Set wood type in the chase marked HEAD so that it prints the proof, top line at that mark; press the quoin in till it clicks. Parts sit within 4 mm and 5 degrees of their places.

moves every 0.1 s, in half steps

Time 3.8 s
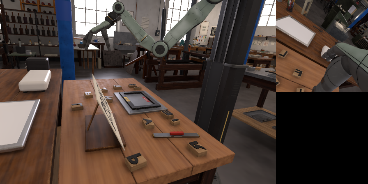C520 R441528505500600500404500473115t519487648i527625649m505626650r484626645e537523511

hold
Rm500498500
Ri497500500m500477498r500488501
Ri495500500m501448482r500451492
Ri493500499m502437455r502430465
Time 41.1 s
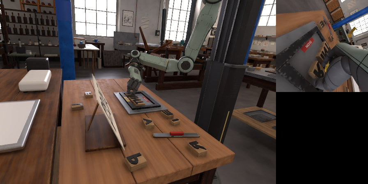C520 R495594496465592482539496408026t520525649i520586650m508554576r487552568e581543509

Rt500499500
Ri500501500
R500500500t500497500i500503500
Rt500496500i500504500
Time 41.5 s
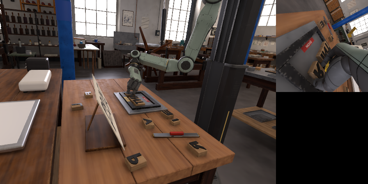C520 R495594496465592482539496408029t520523649i520588650m508554576r487552568e581543509

Rt500497500m500500501r500499501
R500498500t500499500i500501500m500499506r500498505
R500488500m500499506r500498506
R500476500t500501500m500499506r500498505
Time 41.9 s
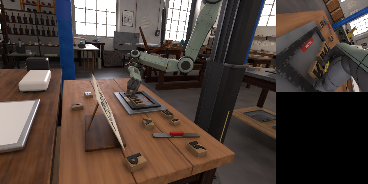C520 R495593496465592482539496408032t520521649i520591650m508553581r487550572e581543509

R500466500m500499506r500499505
R501460494t500499500i500502500m500500506r500499505
R503464466500510500500t500495500i500505500m500500505
R509470435500520500500t500491500i500508500r500500503
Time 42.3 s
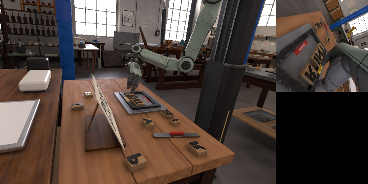C520 R495585493464592483536497407034t520520649i520593650m508552588r487549578e582544508

R515476409500526500500i500507500
R515478395500528500500m500500501r500500501
R516480391498530500500
R513482393498530500500
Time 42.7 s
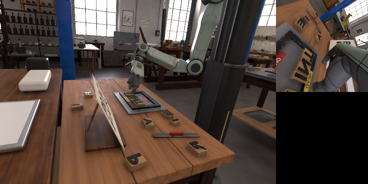C520 R498580472462592492515497401044t520512649i520600650m508552589r487549580e593545504

R513482397498530500500
R512482399496528501500
R514484401496526501500
R513486405498526502500
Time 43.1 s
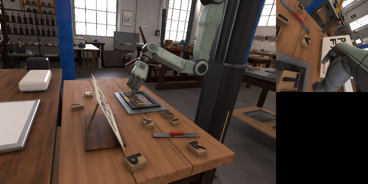C520 R500577452462592499495497400044t520512649i520600650m508552589r487549580e599545503

R511484405498528500500
R510482402498528500500
R510484400498526502500
R513484397498528502500
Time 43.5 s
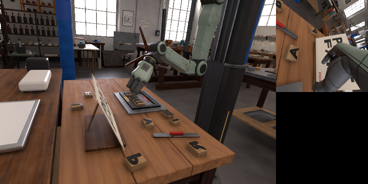C520 R502573431463593507474497403044t520512649i520600650m508552589r487549580e595545500

R513482395498530500500
R513482393498528500500
R511482392498528500500
R512482390498530500500
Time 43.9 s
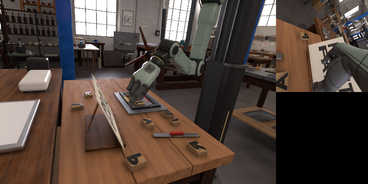C520 R505569405466593516451497413044t520512649i520600650m508552589r487549580e587543488

R513482393498530502500
R513482393498530502500
R513482393496530499500
R513480393496530499500
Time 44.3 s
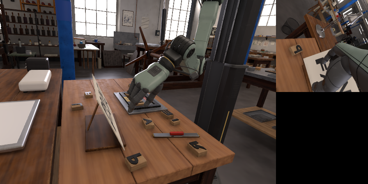C520 R508565381470593522431496427044t520512649i520600650m508552589r487549580e581536466

R513482395498530500500
R511482405498526500500
R510484414498524500500
R507488430498520500500
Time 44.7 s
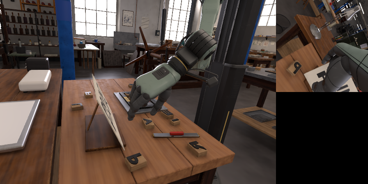C520 R510561360476593528417496444044t520512649i520600650m508552589r487549580e577523444

R506490448498514502500
R504494472
R501496492500502500500
hold
